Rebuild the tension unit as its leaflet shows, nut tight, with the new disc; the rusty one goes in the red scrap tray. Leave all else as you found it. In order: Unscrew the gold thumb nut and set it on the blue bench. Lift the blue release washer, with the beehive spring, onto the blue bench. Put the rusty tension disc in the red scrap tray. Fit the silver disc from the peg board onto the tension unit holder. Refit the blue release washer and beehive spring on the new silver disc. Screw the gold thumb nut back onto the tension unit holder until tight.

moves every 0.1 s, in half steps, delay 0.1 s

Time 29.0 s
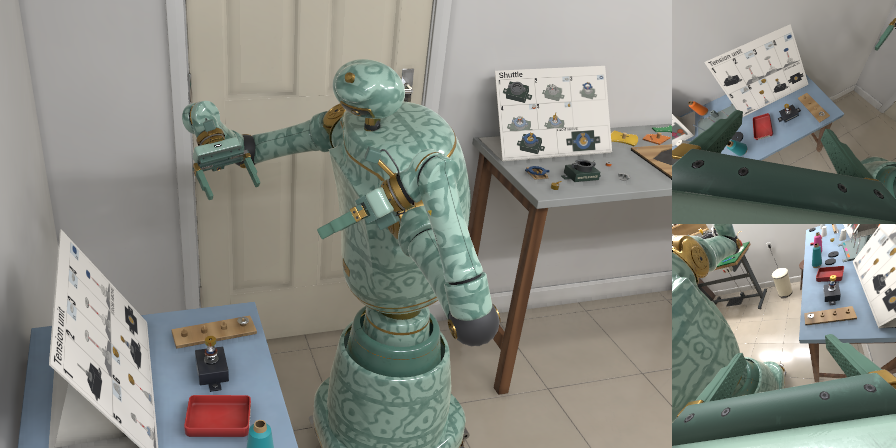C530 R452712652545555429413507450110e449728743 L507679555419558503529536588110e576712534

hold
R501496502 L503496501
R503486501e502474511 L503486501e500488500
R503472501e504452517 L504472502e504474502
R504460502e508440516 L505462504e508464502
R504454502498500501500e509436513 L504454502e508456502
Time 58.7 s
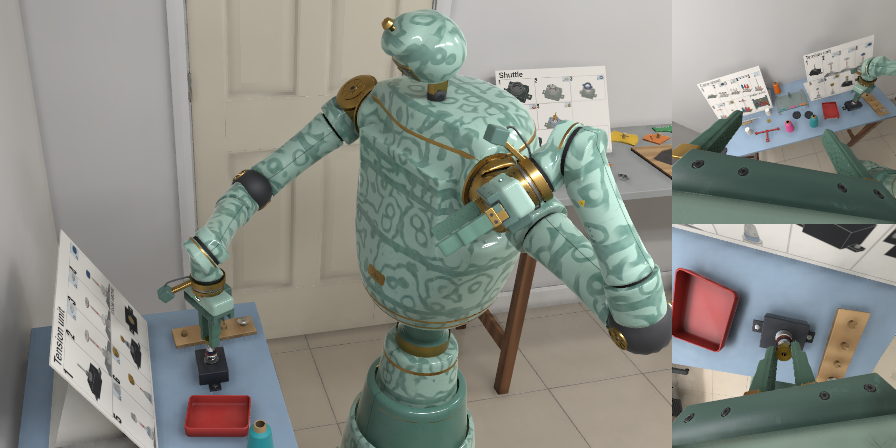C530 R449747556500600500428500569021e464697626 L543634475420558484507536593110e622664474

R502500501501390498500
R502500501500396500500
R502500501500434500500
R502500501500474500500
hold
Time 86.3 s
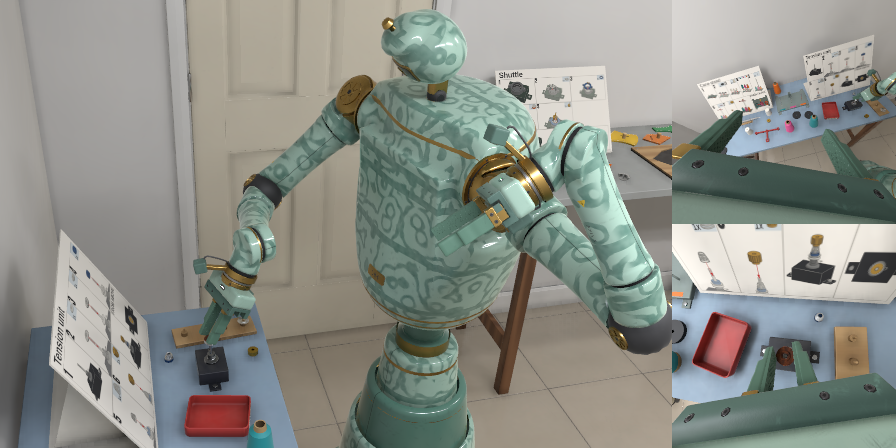C530 R447745555458587473446500584024e469706641 L543634475420558484507536593110e622664474

R502524501
R499526502
R502524501
R502522501500500500510
R502512501500500500507
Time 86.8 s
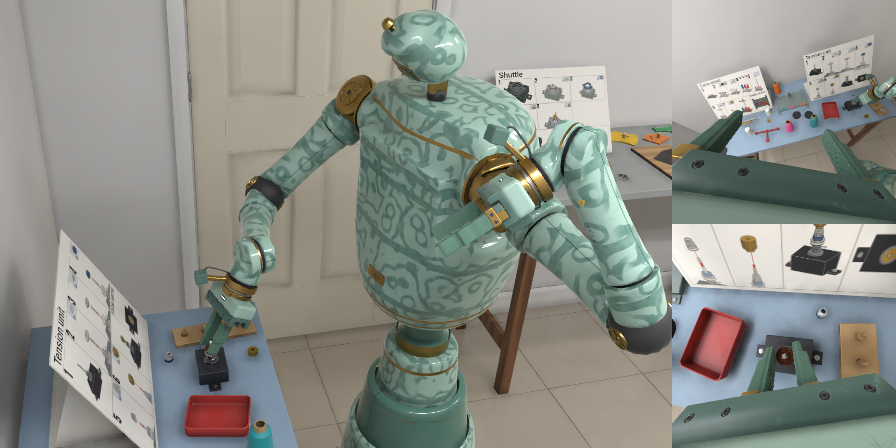C530 R448751555458587473446500584024e470707641 L543634475420558484507536593110e622664474

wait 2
R499500502
hold
R500498500
R500498500500500500490
hold
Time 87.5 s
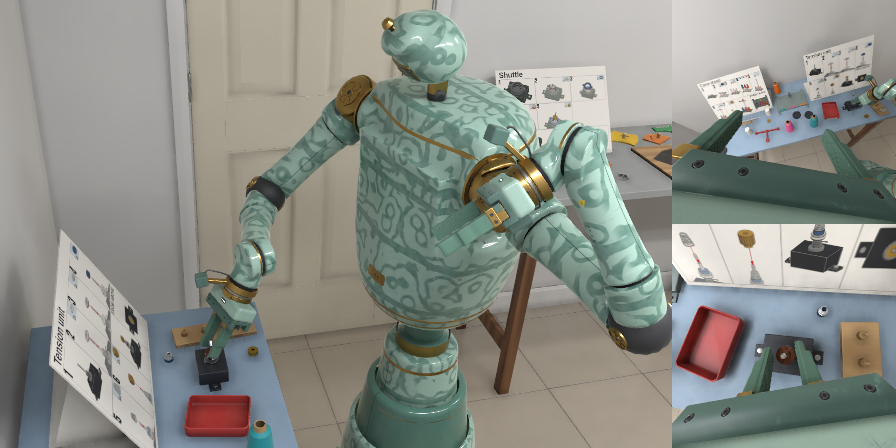C530 R448752555458587473446500584031e471708641 L543634475420558484507536593110e622664474

hold
hold
R500498500502500501496
R500496500512500509500
R501492498520500514500
R501486498520500514500
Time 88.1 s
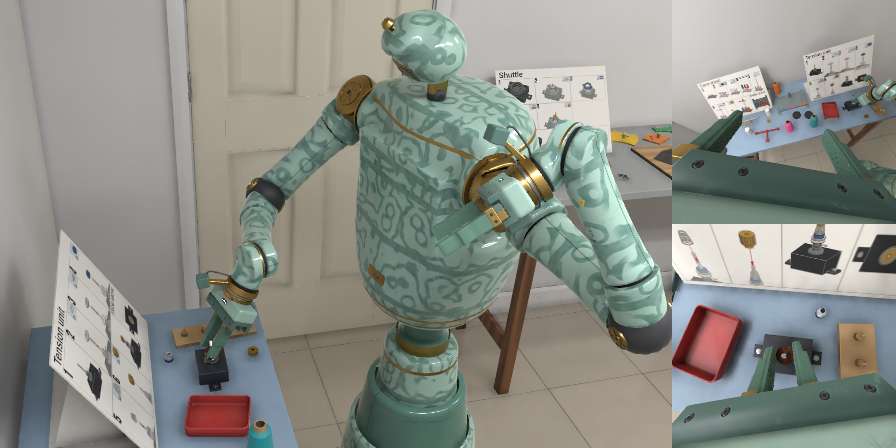C530 R448752555455586478446493584024e471708640 L543634475420558484507536593110e622664474

R500482500515500510500
R500478500502500501500
R500472500489502494500
R500466500489500494500
R501464503495500496500
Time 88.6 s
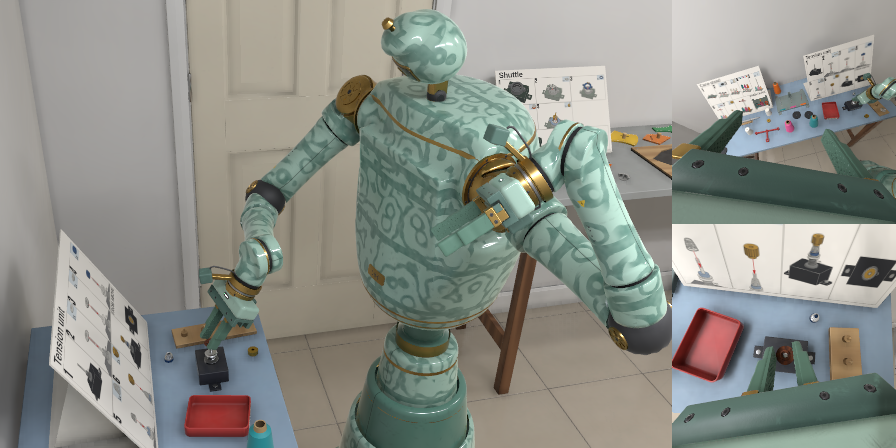C530 R448746555452586482446488584024e471707636 L543634475420558484507536593110e622664474

R512470509493500495500
R524480515489500494500
R527494519488500493500
R522506517490500492500
R512508509
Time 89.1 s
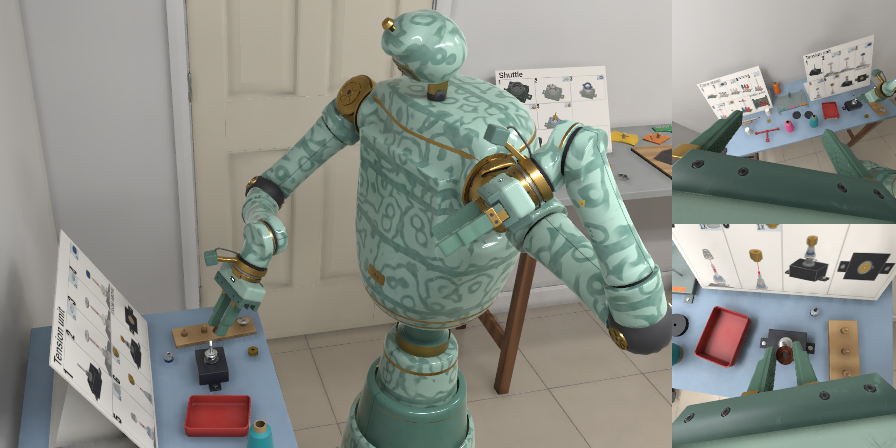C530 R452741558457586474446498584024e470708641 L543634475420558484507536593110e622664474

R503502503
hold
hold
R501492485500494500500
R504488467499488502500
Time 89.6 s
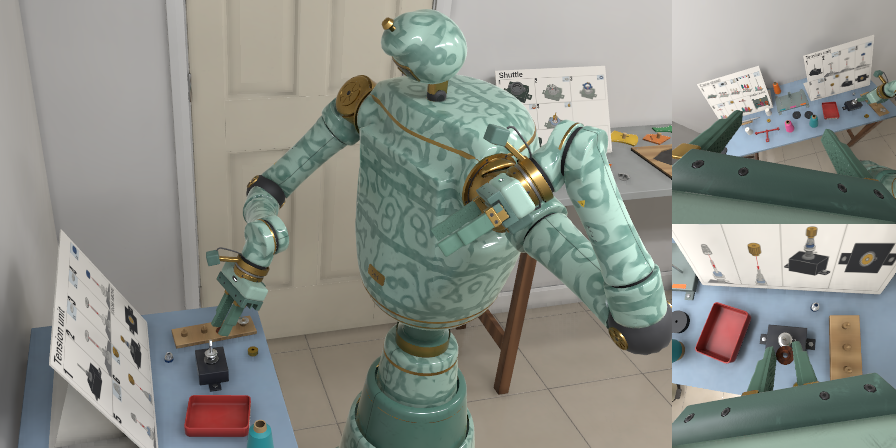C530 R453742558458587473445500584024e471708643 L543634475420558484507536593110e622664474

R504490448497480501500e497494467
R507494434497472501500
R508504422497468501500
R509514414497466501500
R507524417497466501500
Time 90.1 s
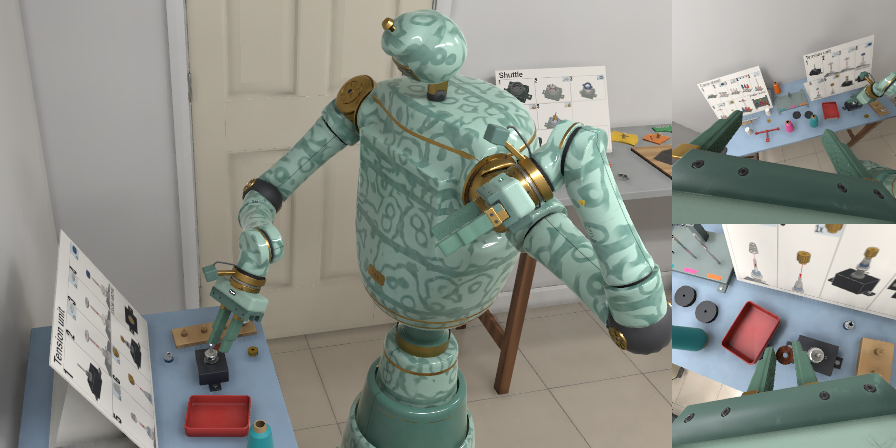C530 R455741541465586464428500569024e470706634 L543634475420558484507536593110e622664474

R507530428497468501500
R507538434497468501500
R507540441497468501500
R507536453497472501500
R506526466497480501500
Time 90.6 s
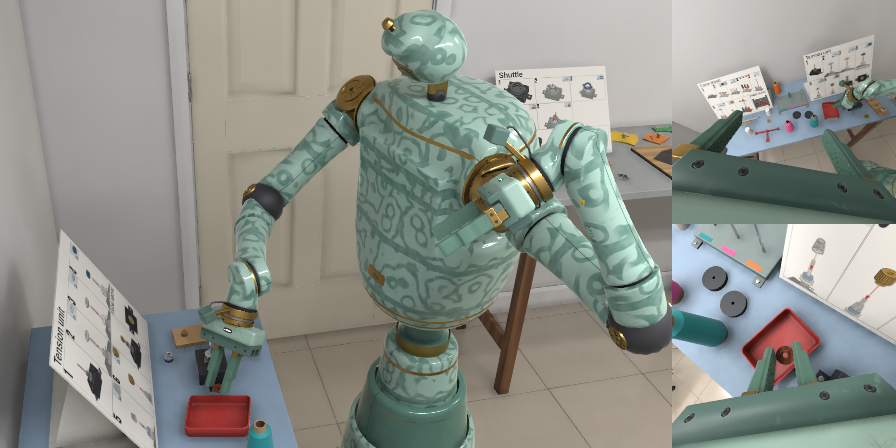C530 R456751523476586454411499545024e471702621 L543634475420558484507536593110e622664474

R504514484
R501504496
hold
hold
R501520498
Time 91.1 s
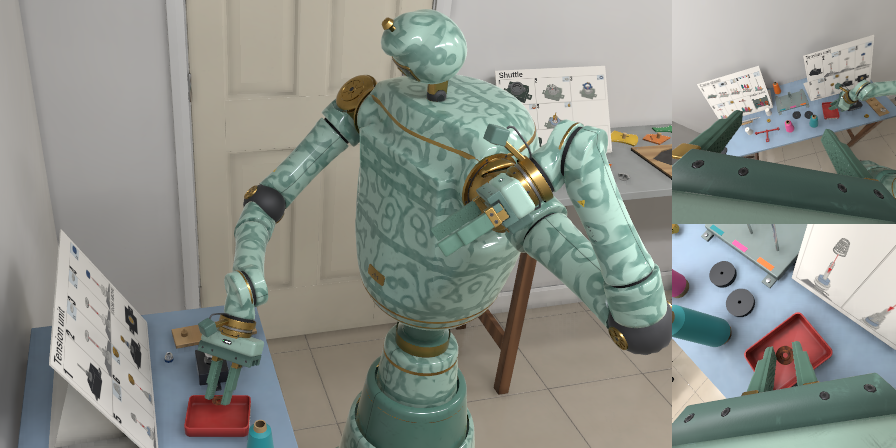C530 R457753520479585452408499540024e472701618 L543634475420558484507536593110e622664474

R500542496
R500548496
R501538498
R499522502
hold
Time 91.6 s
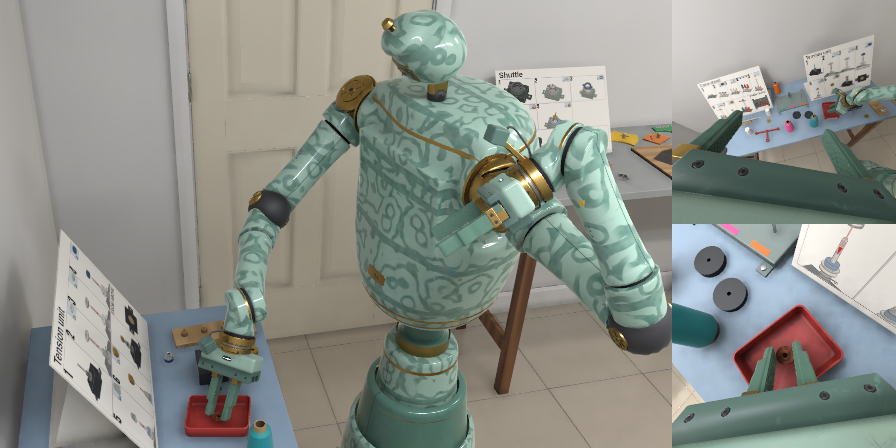C530 R457763519479585452408500540024e475703616 L543634475420558484507536593110e622664474

hold
R502500501
R502500501500498500510
R500500500500498500507
R500496500
R500488500
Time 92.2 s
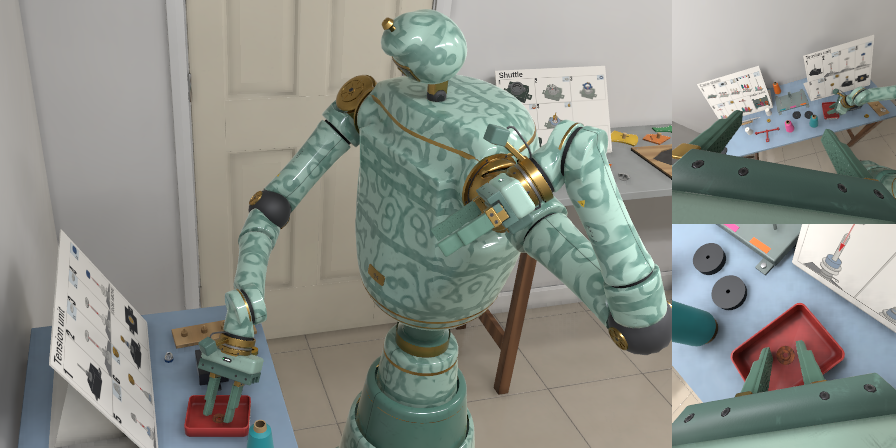C530 R457764519479585452408499539031e475703616 L543634475420558484507536593110e622664474

R500478500
R500472500
R500468504500502500500
R509468529501504498500
R520472554501504498500
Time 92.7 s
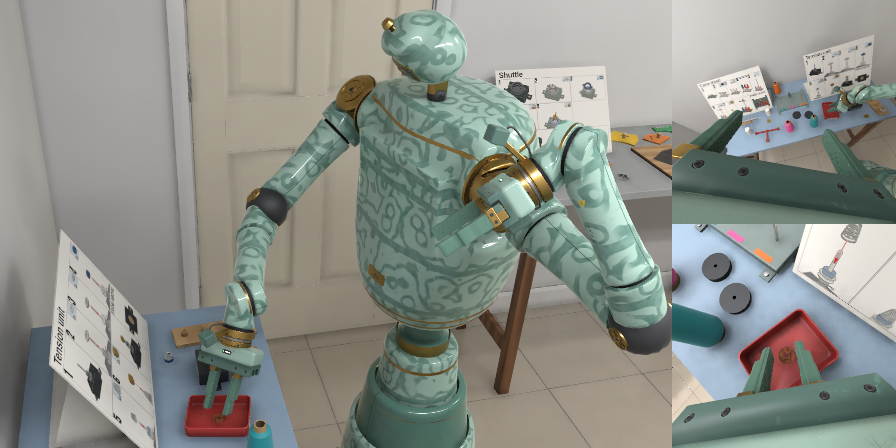C530 R457758519479585452408500540031e473702617 L543634475420558484507536593110e622664474

R527474576503506499500e490520573
R529474588503506499503
R527476593503506499500
R525482594503506499500
R519490599503506497500
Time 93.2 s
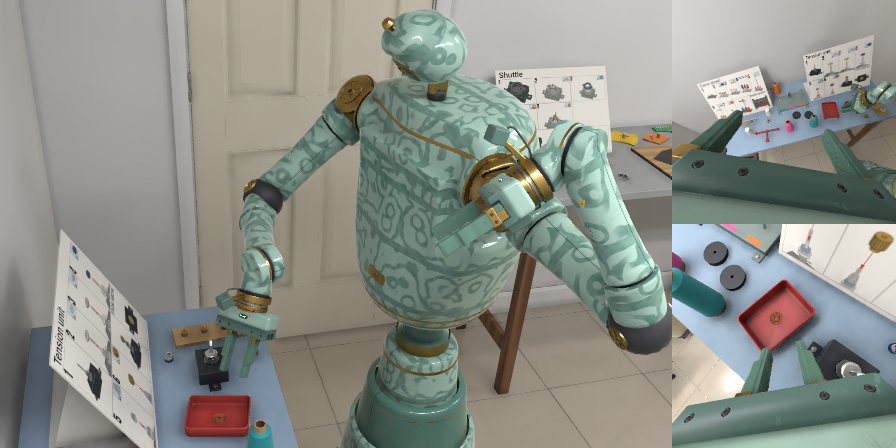C530 R463750539477586454410500544034e470706636 L543634475420558484507536593110e622664474

R512498600503506497500
R505504602503506497500
R498508602503506497500
R495512605505508498500e509484595
R491516603504508500500
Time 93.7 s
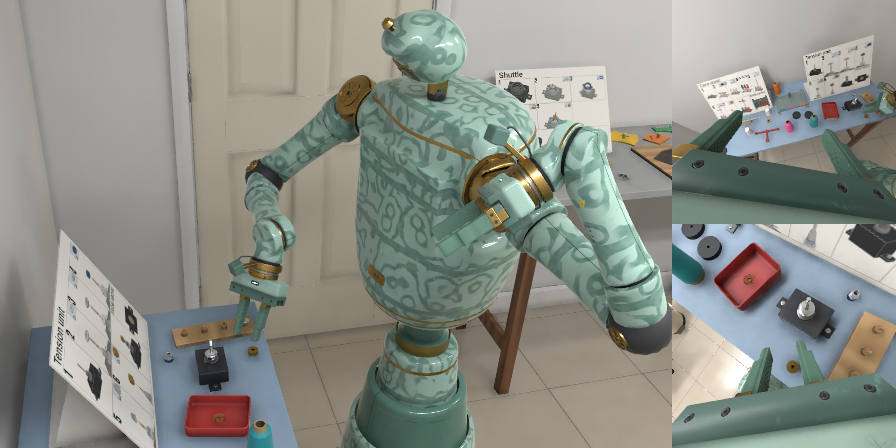C530 R466749566476587457413501549034e469704660 L543634475420558484507536593110e622665474

R489518598503506499500
R487518593503506497500
R489516577503506499500
R492512555
R495506530502502501500
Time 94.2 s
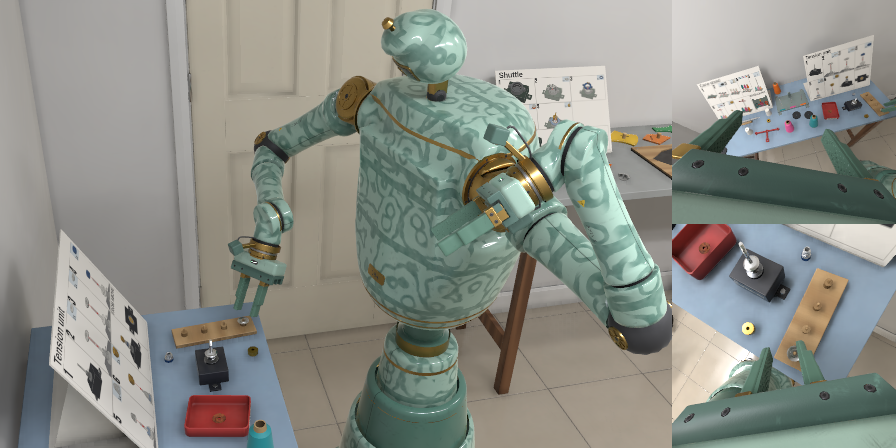C530 R463754590475588460416500554034e472696683 L543634475420558484507536593110e622664474

hold
R500500500
R500500500
R500502500
R498516493
R497530486
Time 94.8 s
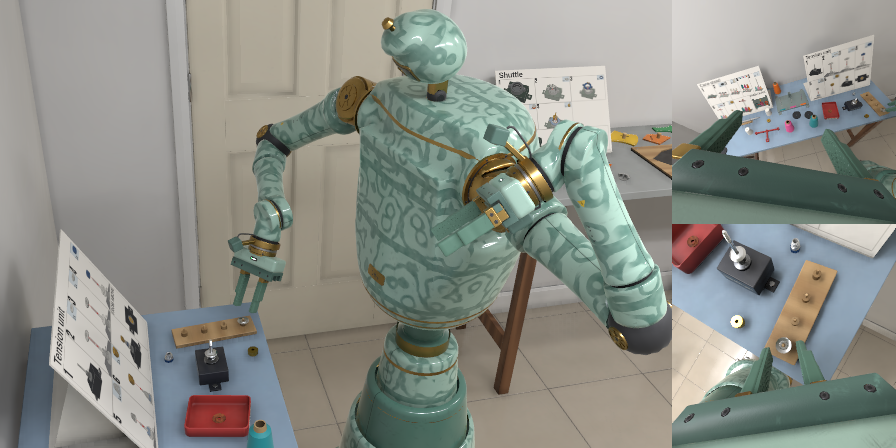C530 R462755594474589461417500555034e473694686 L543634475420558484507536593110e622664474

R493532485
R492528486
R495516492
hold
hold
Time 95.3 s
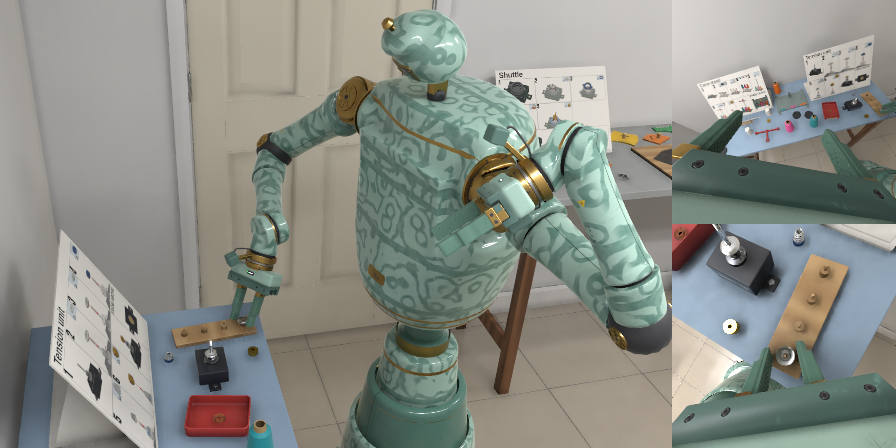C530 R461762591474589462417500555034e473698682 L543634475420558484507536593110e622664474

R500500500500500500487
R500500500
hold
hold
R500496500500500500495
R499484502
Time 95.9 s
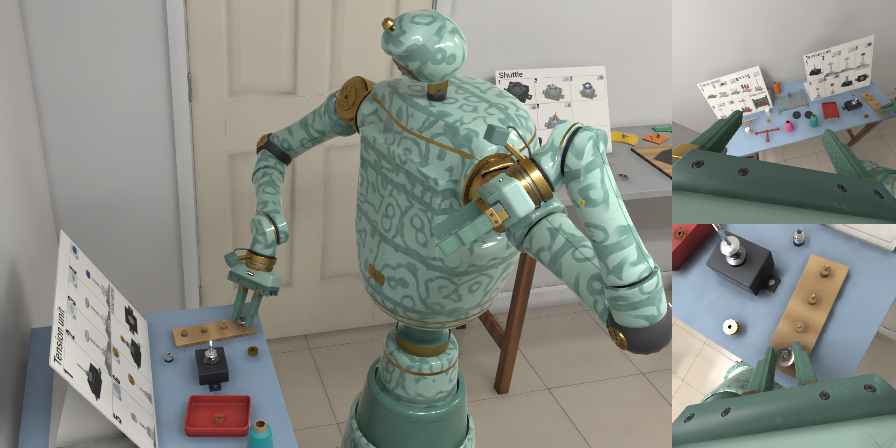C530 R461762591474589462417500555024e473698682 L543634475420558484507536593110e622664474

R499470497
R491462471500504500500
R483462442501506498500
R476462421501508498500
R474460409500508500500
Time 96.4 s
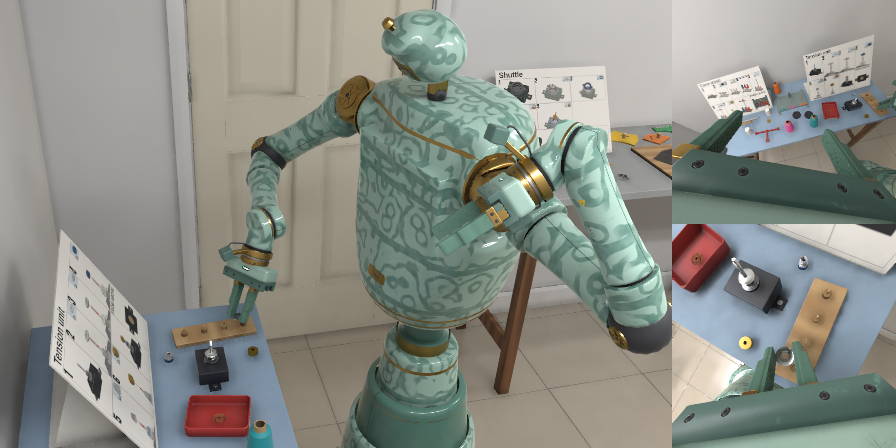C530 R458754583474589462418500558024e470699677 L543634475420558484507536593110e622664474

R475460407499508502500
R475460412499508502500
R480468428500508500500
R485476448
R491486471
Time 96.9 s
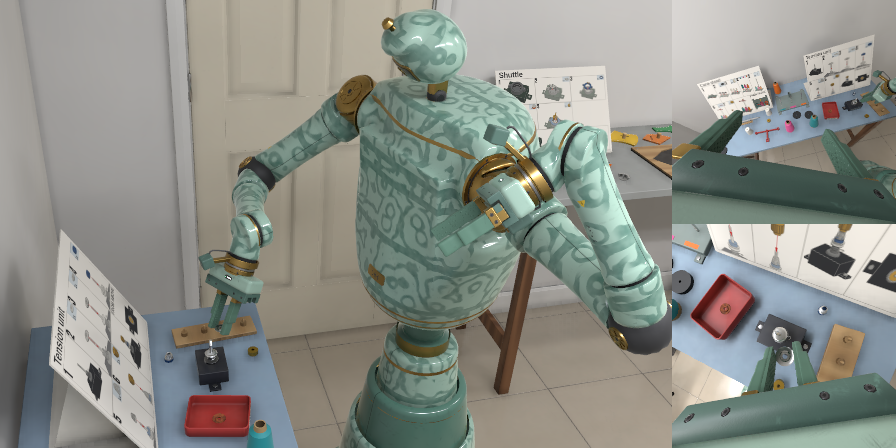C530 R452744561471589465423500563024e465701653 L543634475420558484507536593110e622664474

hold
hold
hold
R491500490500502500500
R484502479e503504480
